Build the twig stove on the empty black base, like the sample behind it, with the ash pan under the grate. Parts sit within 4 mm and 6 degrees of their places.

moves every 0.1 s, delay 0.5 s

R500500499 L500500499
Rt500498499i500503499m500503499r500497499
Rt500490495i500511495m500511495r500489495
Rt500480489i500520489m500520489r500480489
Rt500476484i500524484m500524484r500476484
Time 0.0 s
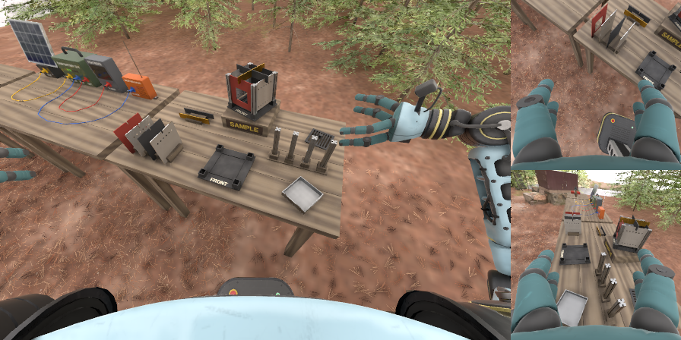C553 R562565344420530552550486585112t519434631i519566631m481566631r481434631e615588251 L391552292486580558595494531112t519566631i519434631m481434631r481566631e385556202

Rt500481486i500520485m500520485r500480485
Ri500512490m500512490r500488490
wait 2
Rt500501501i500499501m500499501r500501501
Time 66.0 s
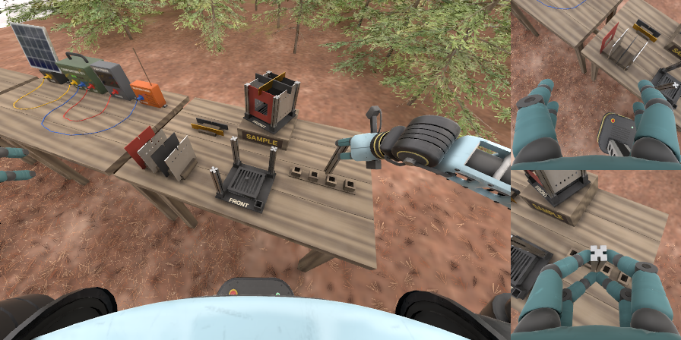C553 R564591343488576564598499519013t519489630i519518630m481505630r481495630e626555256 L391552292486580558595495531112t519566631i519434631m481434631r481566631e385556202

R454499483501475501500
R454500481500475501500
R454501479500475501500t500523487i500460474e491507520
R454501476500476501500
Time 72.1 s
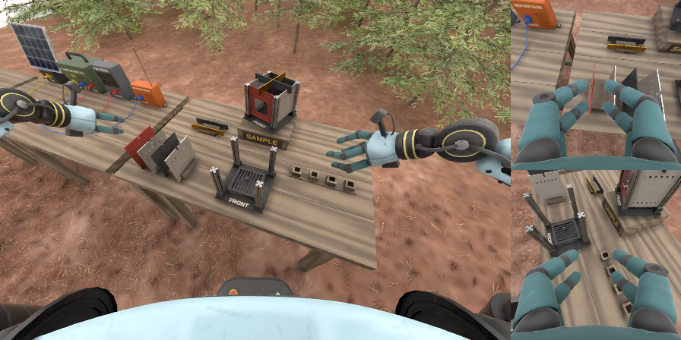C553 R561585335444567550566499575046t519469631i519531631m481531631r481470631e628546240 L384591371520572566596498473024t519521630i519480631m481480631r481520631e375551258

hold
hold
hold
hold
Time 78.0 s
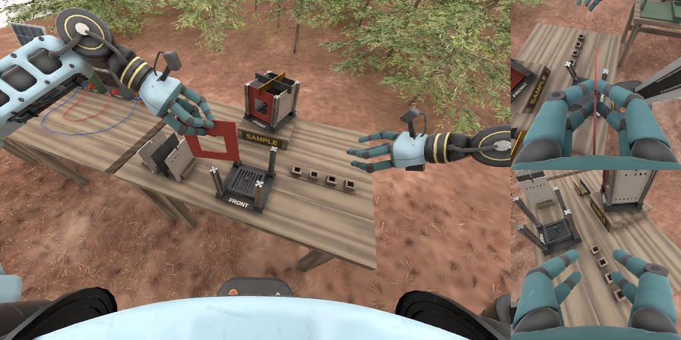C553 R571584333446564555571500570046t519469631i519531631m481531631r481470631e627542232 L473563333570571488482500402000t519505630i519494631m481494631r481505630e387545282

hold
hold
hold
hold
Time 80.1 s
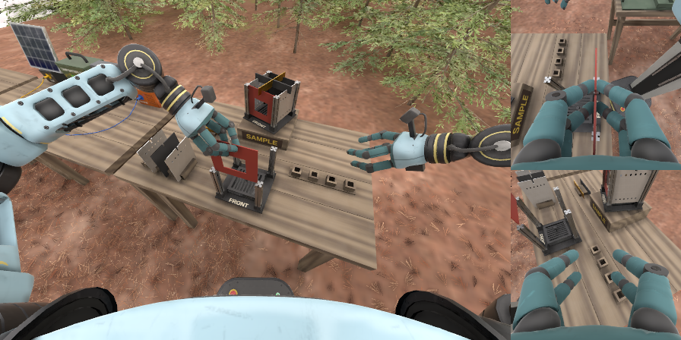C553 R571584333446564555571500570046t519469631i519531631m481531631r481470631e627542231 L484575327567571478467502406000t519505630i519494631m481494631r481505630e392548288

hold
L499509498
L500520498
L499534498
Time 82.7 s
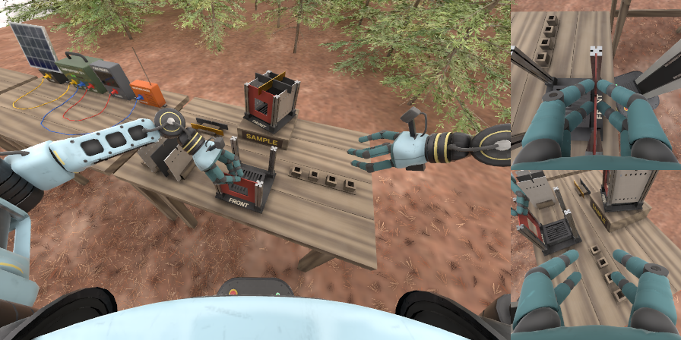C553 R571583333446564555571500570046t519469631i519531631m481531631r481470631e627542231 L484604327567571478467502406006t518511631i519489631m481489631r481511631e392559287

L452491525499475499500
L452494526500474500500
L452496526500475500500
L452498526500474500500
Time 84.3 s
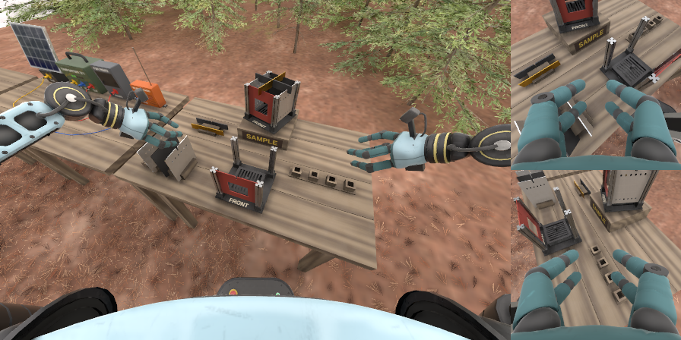C553 R571584334446564555571500570046t519469631i519531631m481531631r481470631e627542232 L435588357560571538554500416028t518522631i519478631m481478631r481522631e376551263

L455519526500475501500e503501508
L462525522500478501500e503501509
L471530516500483500500
L482527509
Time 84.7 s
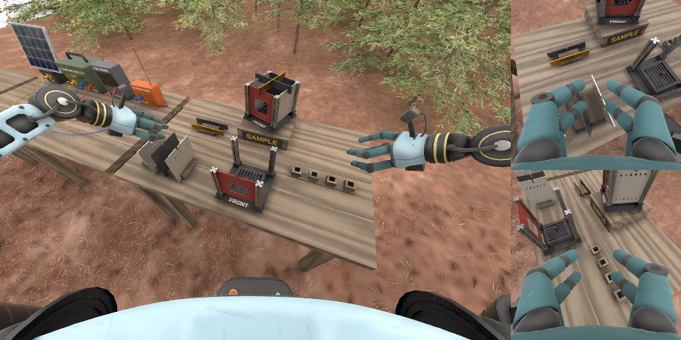C553 R571584334446564555571500570046t519469631i519531631m481531631r481470631e627542232 L417590367545571555578499437028t518522631i519478631m481478631r481522631e376551262

L491521504
hold
L500506499
hold
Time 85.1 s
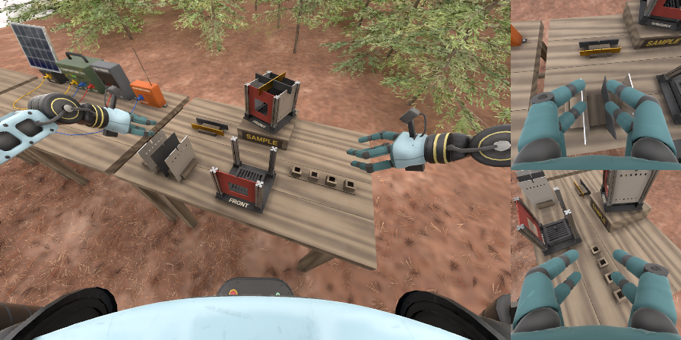C553 R571584334446564555571500570046t519469631i519531631m481531631r481470631e627542232 L404595375530571564590500457028t518522631i519478631m481478631r481522631e377552264

hold
hold
hold
hold
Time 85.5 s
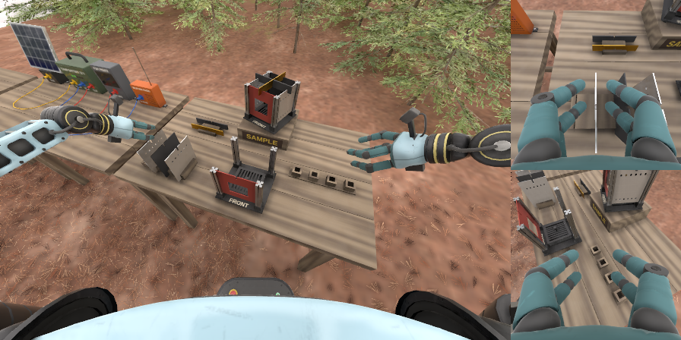C553 R571584333446564555571500570046t519469631i519531631m481531631r481470631e627542232 L400603377525571566594499465028t518522631i519478631m481478631r481522631e377553265

L501499499
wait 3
L501506499t500496501i500505500m500505500r500495500
L501513499
L501523499t500496500i500505500m500505500r500495500
L500529499500499500500t500494500i500505500m500505500r500495500
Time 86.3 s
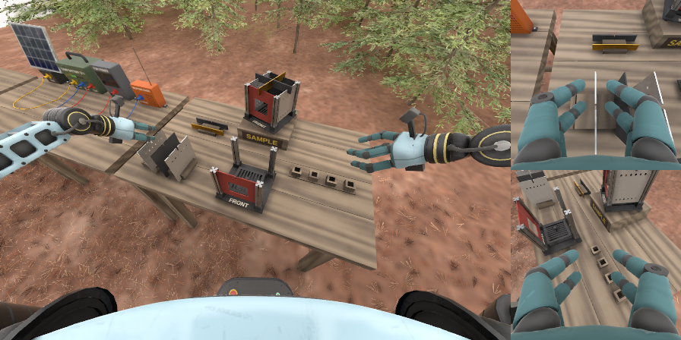C553 R571584333446564555571500570046t519469631i519531631m481531631r481470631e627542232 L400604377525571566594500465028t518522631i519478631m481478631r481522631e377553265

L500529500t500494500i500505500m500505500r500495500
L500526499t500495500i500505500m500505500r500495500
L501517499t500494500i500505500m500505500r500495500
Lt500494500i500505500m500505500r500495500
Lt500495500i500505500m500505500r500495500
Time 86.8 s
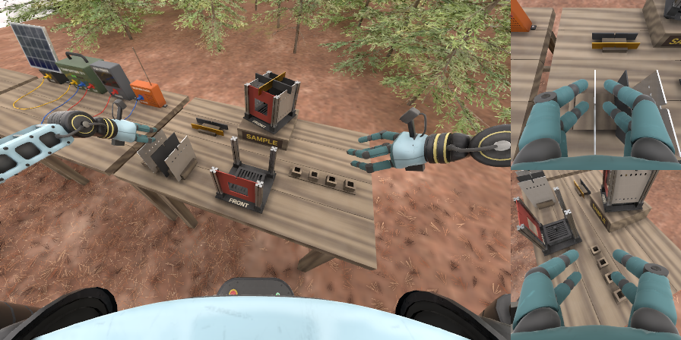C553 R571584333446564555571500570046t519469631i519531631m481531631r481470631e627542232 L400608377525571566594500465019t518518631i519483631m481483631r481517631e378555266

Lt500495500i500505500m500505500r500495500
Lt500498500i500505500m500505500r500495500
Lt500494497i500507497m500508497r500493497
Lt500484491i500522487m500523487r500479488
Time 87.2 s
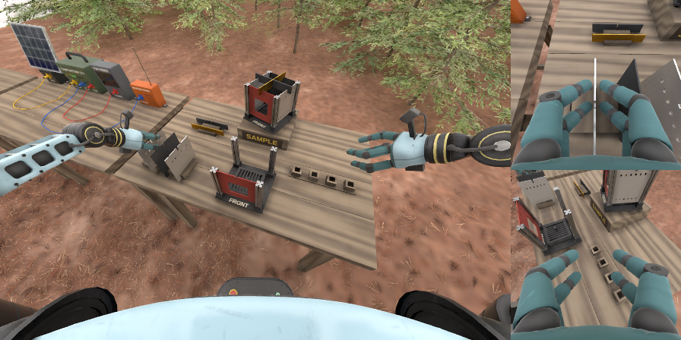C553 R571584333446564555571500570046t519469631i519531631m481531631r481470631e627542232 L400616377524571566594500466008t518512631i519488631m481488631r481513631e378556267

Lt500476484i500534475m500534474r500467475
Lt500474482i500536471m500537470r500465472
Lm500536471
Lr500466473
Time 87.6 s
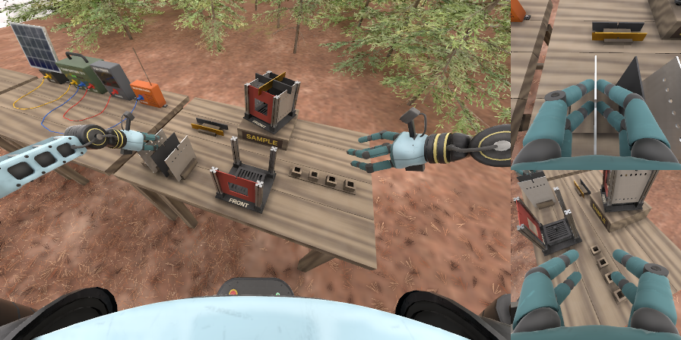C553 R571584333446564555571500570046t519469631i519531631m481531631r481470631e627542232 L400616378524571567594500466000t518507632i519492632m481492632r481507631e378556268

Lt500475484
L500494499
L500485499
L500471499
L501457498
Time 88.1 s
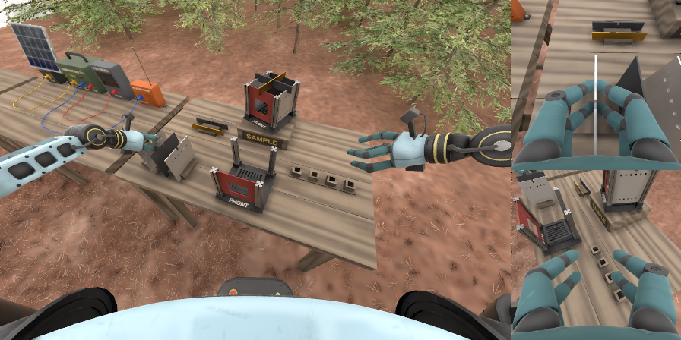C553 R571584333446564555571500570046t519469631i519531631m481531631r481470631e627542232 L400617377524571566594500466000t518505630i519494630m481494631r481505630e379556267

L504444497
L508435496
L516432494
L525432491
L535437488
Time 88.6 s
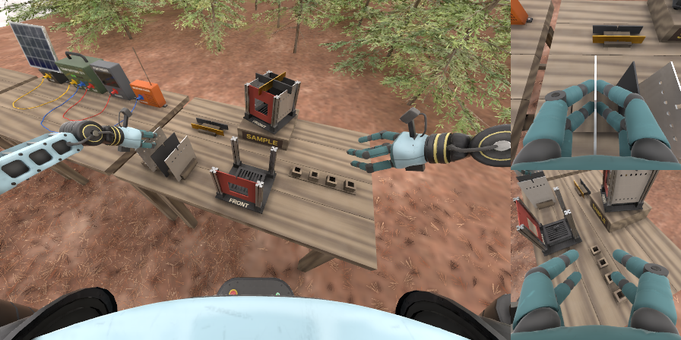C553 R571584333446564555571500570046t519469631i519531631m481531631r481470631e628542231 L400612377524571567594500466000t518505630i519494630m481494631r481505630e378556266

L544444485
L552452482e503487505
L559460480500501500500
L563469478
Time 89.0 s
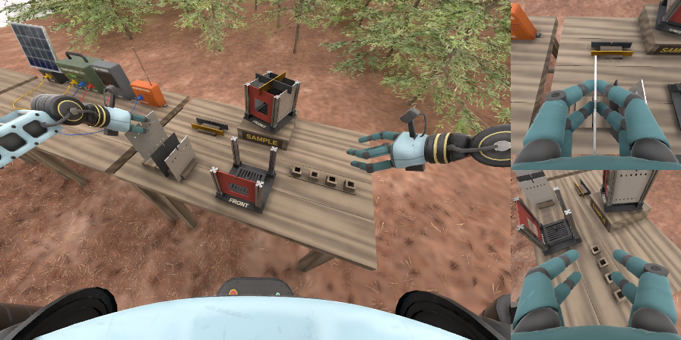C553 R571584333446564555571500570046t519469631i519531631m481531631r481470631e627542231 L403593376524571567594500466000t518505630i519494630m481494631r481505630e377552264

L566476477
L568482477
L569485477
L569489477
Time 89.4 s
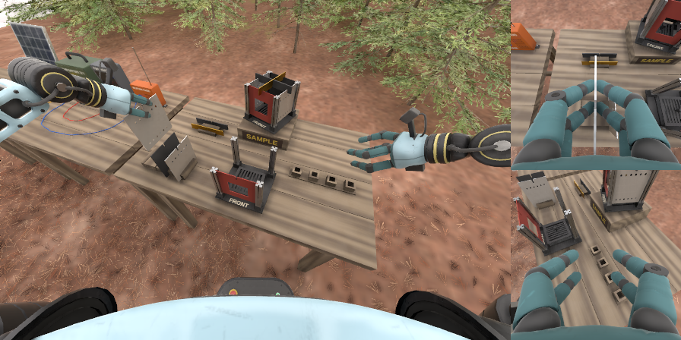C553 R571584333446564555571500570046t519469631i519531631m481531631r481470631e627542232 L419574371524571567594500467000t518505630i519494630m481494631r481505630e377547265

L569491476e519488531
L569494476e522487533
L568498476500501500500e526488535
L561504478e527491533
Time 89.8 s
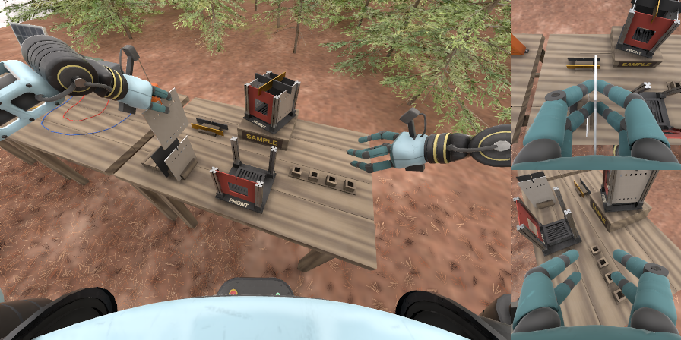C553 R571584333446564555571500570046t519469631i519531631m481531631r481470631e627542232 L440567365524571567594500466000t518505630i519494630m481494631r481505630e380545270

L548513482
L532517488
L516517492
L506513496
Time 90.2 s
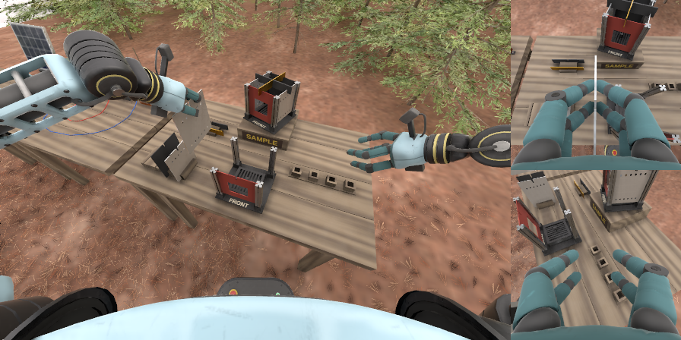C553 R571584333446564555571500570046t519469631i519531631m481531631r481470631e627542232 L462566358524571567594500466000t518505630i519494630m481494631r481505630e386541280

hold
hold
hold
hold
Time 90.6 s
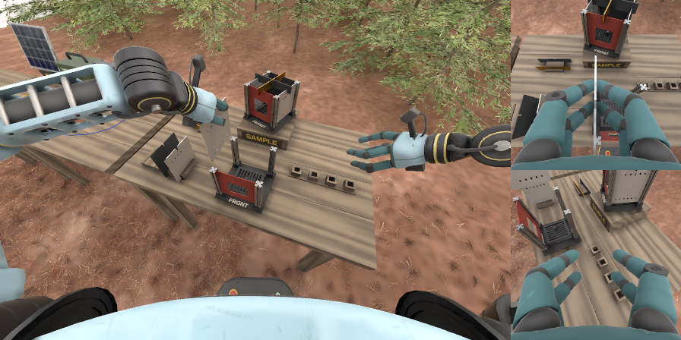C553 R571584333446564555571500570046t519469631i519531631m481531631r481470631e627542231 L475570354524571567594501466000t518505630i519494630m481494631r481505630e392541287

hold
hold
hold
L498499498
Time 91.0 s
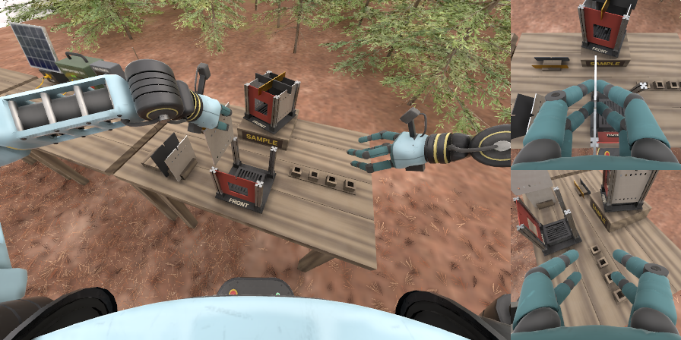C553 R571584333446564555571500570046t519469631i519531631m481531631r481470631e627542231 L476572353524571566594500465000t518505630i519494630m481494631r481505630e392541288

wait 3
L498501499500499501500
L498503499t500476485i500536471m500536471r500466474
L498506499
L499507498
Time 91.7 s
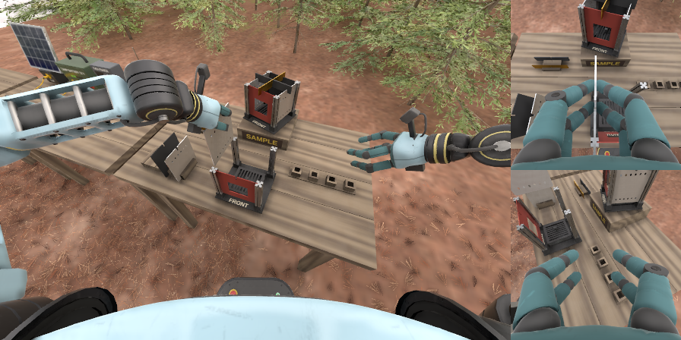C553 R571584333446564555571500570046t519469631i519531631m481531631r481470631e627542231 L476572353524571566594500465000t518505630i519494630m481494631r481505630e392541287

L499508498
L499508498
L499506498
hold
hold
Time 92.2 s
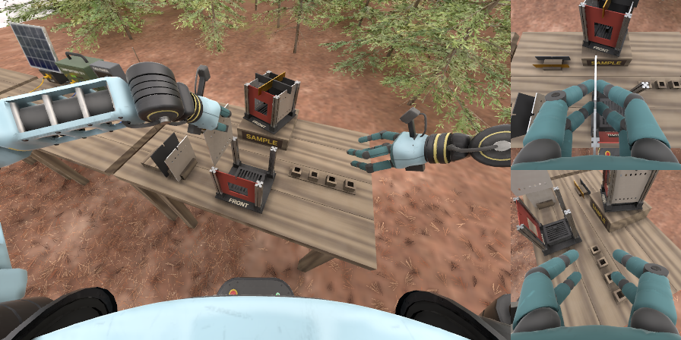C553 R571584333446564555571500570046t519469631i519531631m481531631r481470631e627542231 L475574353523571566594501466000t518505630i519494630m481494631r481505630e392542288

hold
hold
L499509499
L499520499
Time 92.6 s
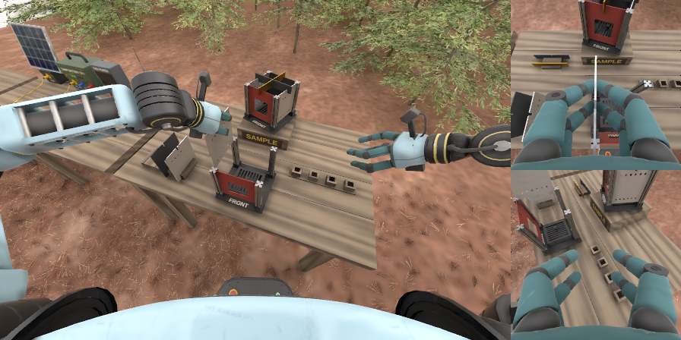C553 R571584333446564555571500570046t519469631i519531631m481531631r481470631e627542231 L475576353523571567594501466000t518505630i519494630m481494631r481505630e392543288

L499534498
L499543498
L499550498
L500552498e502519502
L499551498
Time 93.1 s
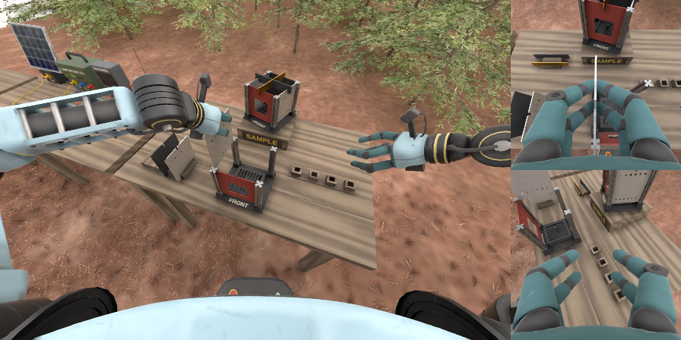C553 R571584333446564555571500570046t519469631i519531631m481531631r481470631e627542231 L475578353523571567594501466000t518505630i519494630m481494631r481505630e391544288

L499546498
L499536497
L499524497
hold
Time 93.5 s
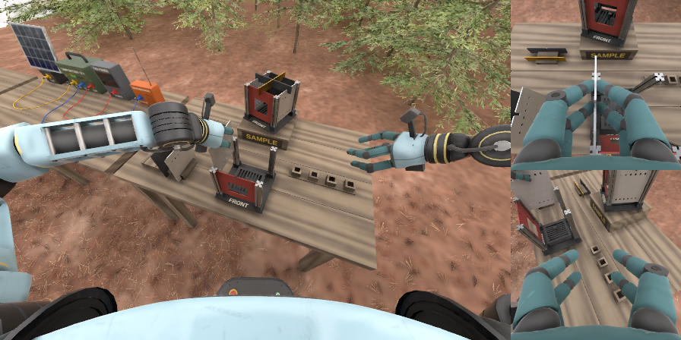C553 R571584333446564555571500570046t519469631i519531631m481531631r481470631e627542231 L475592353523571567594501466000t518505630i519494630m481494631r481505630e391551288

L499504498
L500501499
Li500536470m500536470r500467474
hold
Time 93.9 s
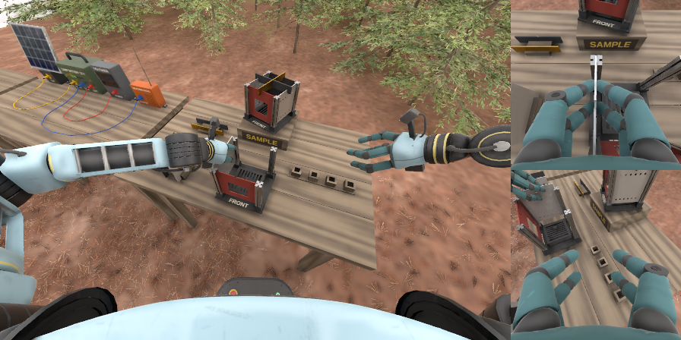C553 R571584333446564555571500570046t519469631i519531631m481531631r481470631e627542231 L475606354523571567594501466000t518505630i519494630m481494631r481505630e392555288

L499500499
Lt500487494i500521488m500521488r500481490
Lt500499500i500500501m500499500r500499500
L499495499t500502500i500498500m500498500r500502500
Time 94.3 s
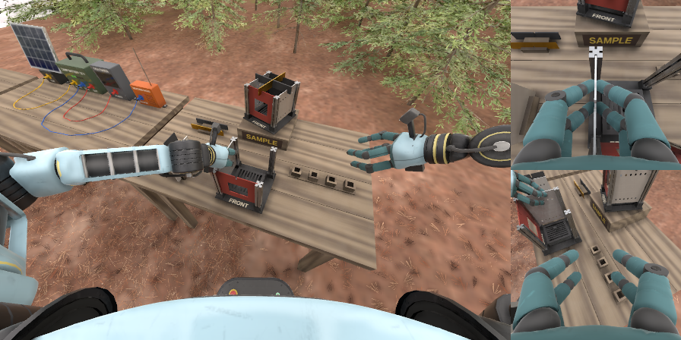C553 R571584333446564555571500570046t519469631i519531631m481531631r481470631e627542232 L475609353523571567594501466000t518505630i519494630m481494631r481505630e392557288

L499487500t500504500i500496500m500496500r500504500
L499476500t500511499i500490499m500491499r500511499
L500466499t500516500i500485499m500486500r500515500
R499499498 L496461500t500512500i500489500m500489500r500512500
L489459502i500494500
L475464506t500501500m500498500
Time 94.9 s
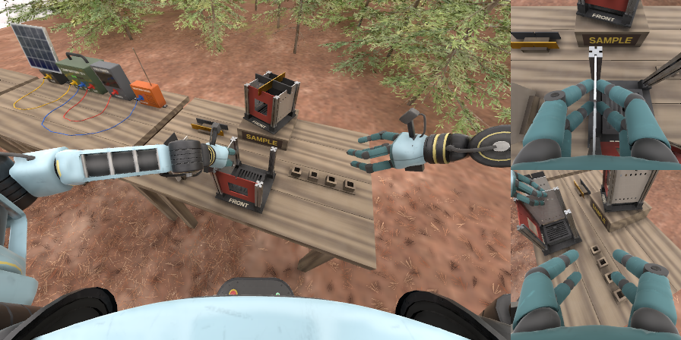C553 R571584334446564555571500570046t519469631i519531631m481531631r481470631e627542232 L475608353523571567594501466000t518507631i519491631m481491631r481508631e392556289

L458472511
Re500500501 L445483515e474491466
L436492518
L433499519
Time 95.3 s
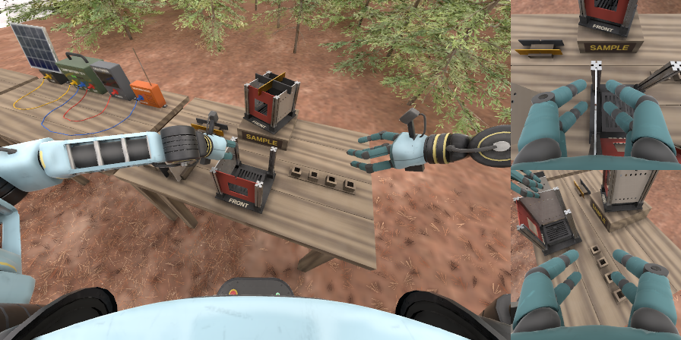C553 R571584333446564555571500570046t519469631i519531631m481531631r481470631e627542232 L475598354523571567594501466027t518522631i519479631m481479631r481521631e391553288

L433504519
L434510518
L436517517
L446525514
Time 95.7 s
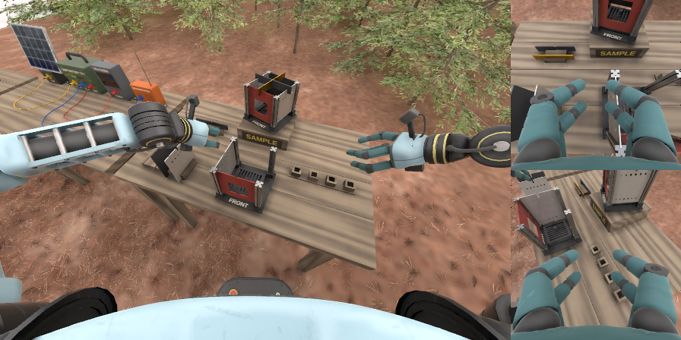C553 R571584333446564555571500570046t519469631i519531631m481531631r481470631e627542232 L462590357523571566594501466028t518522631i519478631m481478631r481522631e385549281

L460530510501499500500
L476530506
L488524502
L496515500500500500500
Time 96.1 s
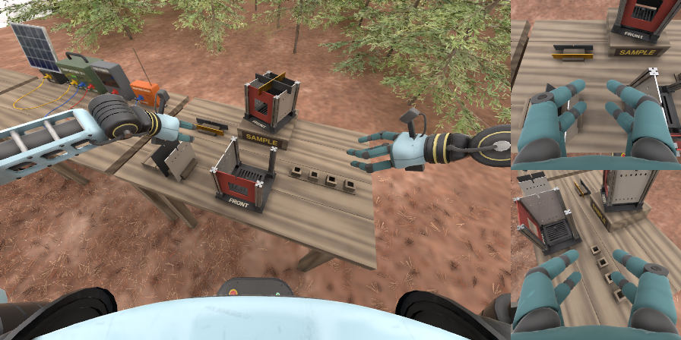C553 R571584333446564555571500570046t519469631i519531631m481531631r481470631e627542232 L441591364524571566594501466028t518522631i519478631m481478631r481522631e379549270

L499508499
hold
hold
hold
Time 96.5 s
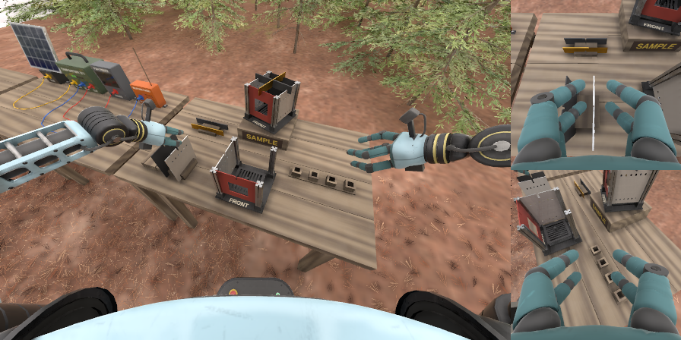C553 R571584333446564555571500570046t519469631i519531631m481531631r481470631e627542232 L429601367524571567594501466028t518522631i519478631m481478631r481522631e377551265

hold
hold
hold
L501499499
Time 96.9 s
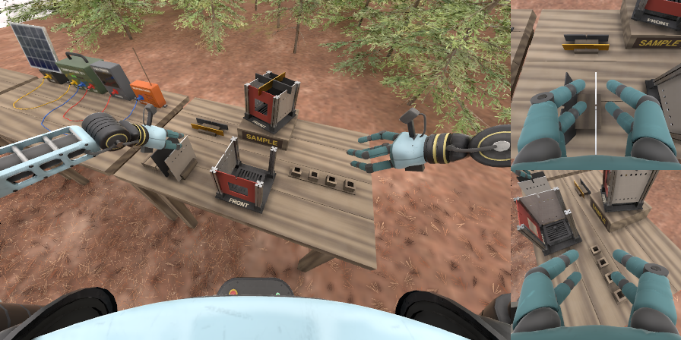C553 R571584333446564555571500570046t519469631i519531631m481531631r481470631e627542232 L428604367524571567594500466028t518522631i519478631m481478631r481522631e377552265

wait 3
L500507499t500496500i500504500m500505500r500496500
L500514499
L500524499t500496500i500504500m500505500
L500529499t500496500i500504500m500505500r500496500
L500529499t500496500i500504500m500505500r500496500
L500526498t500496500i500504500m500505500
L500517498t500496500i500504500m500505500r500496500
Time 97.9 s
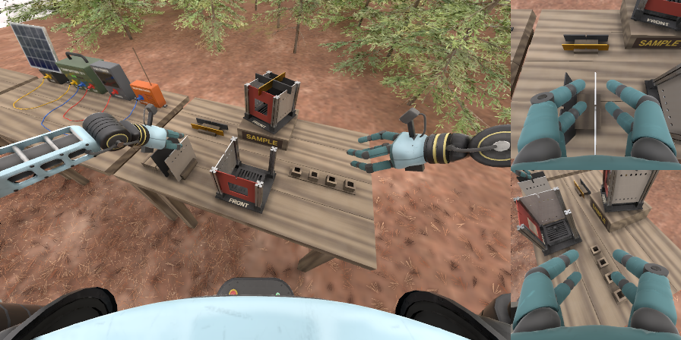C553 R571584333446564555571500570046t519469631i519531631m481531631r481470631e627542232 L428604367524571567594500466027t518521631i519478631m481479631r481522631e377552265

Lt500496500i500504500m500505500r500496500
Lt500496500i500504500m500505500
Lt500496500i500504500m500505500r500496500
L500500499t500496500i500504500m500505500r500496500
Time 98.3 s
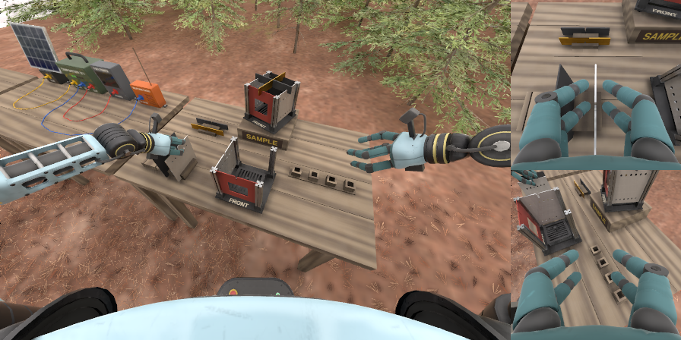C553 R571584333446564555571500570046t519469631i519531631m481531631r481470631e627542232 L428613368524571567594500466015t518515631i519484631m481486631r481516631e378555267

Lt500496500i500504500m500504500
Lt500501500i500504500m500500499r500496500
Li500504500m500500499r500496500
Li500499500
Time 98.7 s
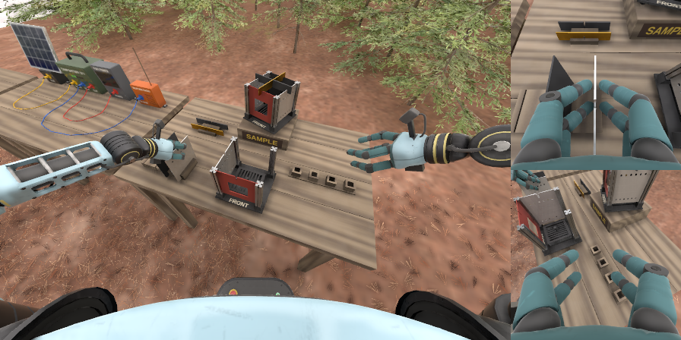C553 R571584333446564555571500570046t519469631i519531631m481531631r481470631e627542232 L428617367524571567594500466006t518511631i519488631m481491631r481512631e378556267

Lt500489495i500514493m500517492r500487493
Lt500479489i500527482m500530481r500473482
Lt500474484i500537472m500539470r500464472
Li500535472
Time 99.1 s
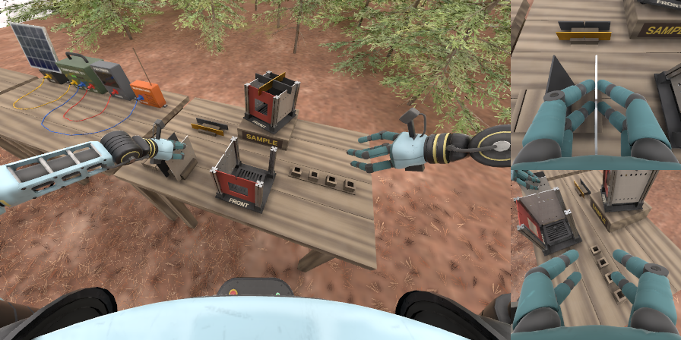C553 R571584333446564555571500570046t519469631i519531631m481531631r481470631e627542232 L428617367524571567594501466001t518509631i519492631m481492632r481509631e378556267

hold
L500494499m500537471
L500485499e499494499
L500470499e497488496
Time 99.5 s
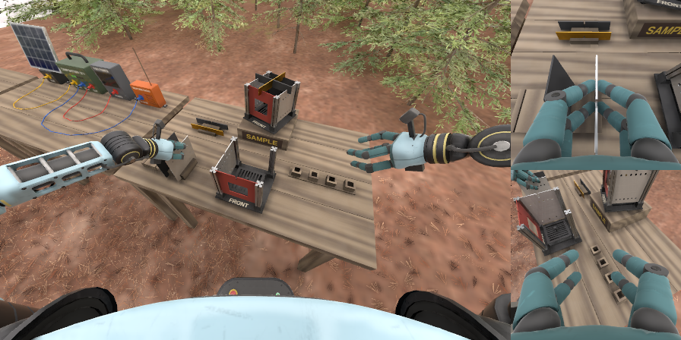C553 R571584333446564555571500570046t519469631i519531631m481531631r481470631e627542232 L428617367524571566594501466000t518507630i519495630m481495630r481506630e378556267

L501456498
L506443496
L514435494
L525434491
L536437488
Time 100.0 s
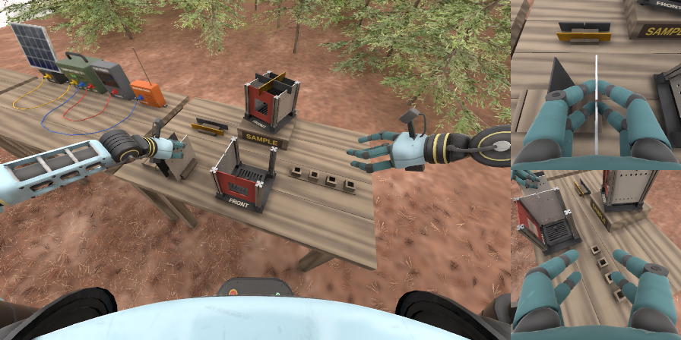C553 R571584333446564555571500570046t519469631i519531631m481531631r481470631e627542231 L428614367523571566594501466000t518506630i519495630m481495630r481506630e378554266

L547444484
L554452481
L560459479
L564466478e519484533
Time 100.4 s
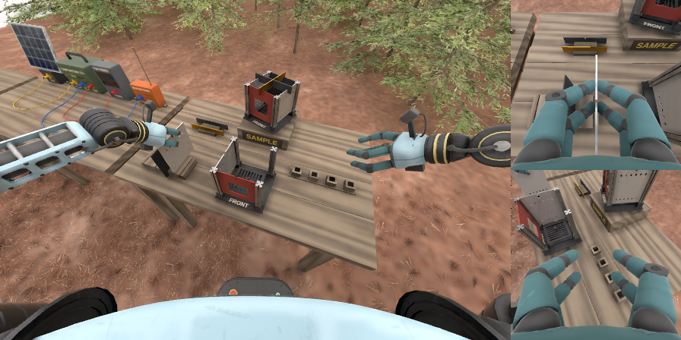C553 R571584333446564555571500570046t519469631i519531631m481531631r481470631e627542232 L432595366524571567594500466000t518506630i519495630m481495630r481506630e377550265

L566472477e523483536
L568476477e528482539
L569480476e534482541
L569482476e539481541
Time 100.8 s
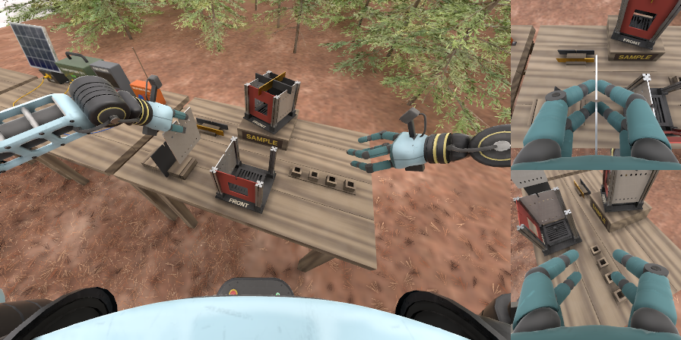C553 R571584333446564555571500570046t519469631i519531631m481531631r481470631e627542232 L447579361523571567594501466000t518506630i519495630m481495630r481506630e380546271

L569484475
L569486475500501500500
L570489475
L570493475
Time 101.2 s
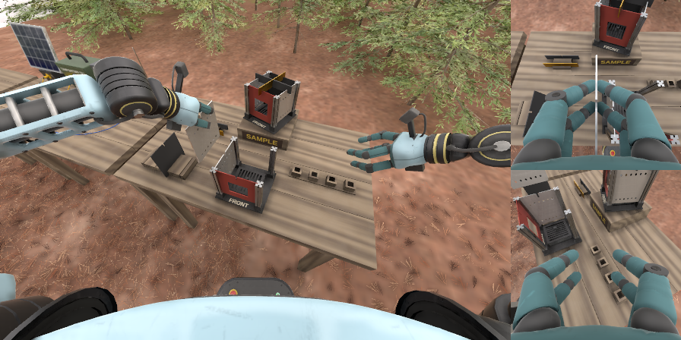C553 R571584333446564555571500570046t519469631i519531631m481531631r481470631e627542232 L469571354523571567594501466000t518506630i519495630m481495630r481506630e388540283

L562500477
L550510481
L533515487
L517517492
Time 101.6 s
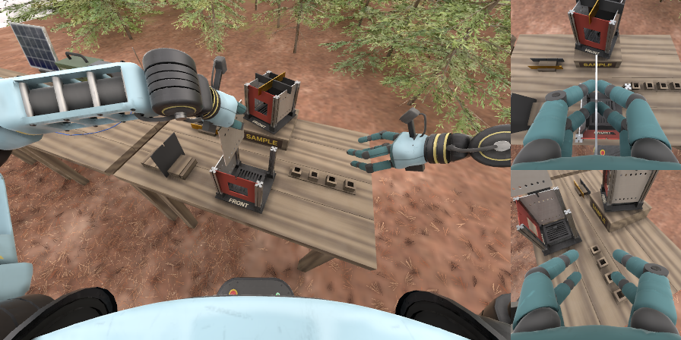C553 R571584333446564555571500570046t519469631i519531631m481531631r481470631e627542231 L491567347523571567594501466000t518506630i519495630m481495630r481506630e403535296

L505513496
hold
L499502498
hold
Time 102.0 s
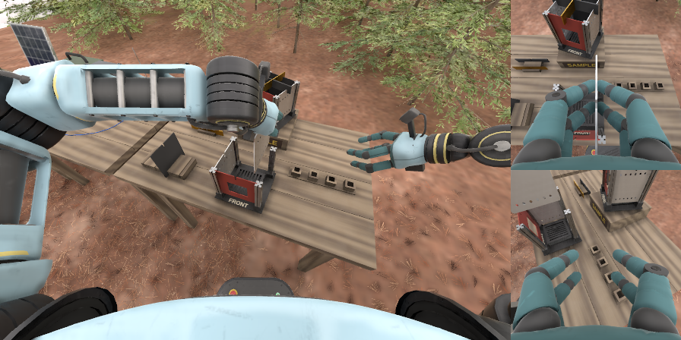C553 R571584333446564555571500570046t519469631i519531631m481531631r481470631e626542231 L509569341523571566594501466000t518506630i519495630m481495630r481507630e419532303

Li500534473m500537470
hold
hold
hold
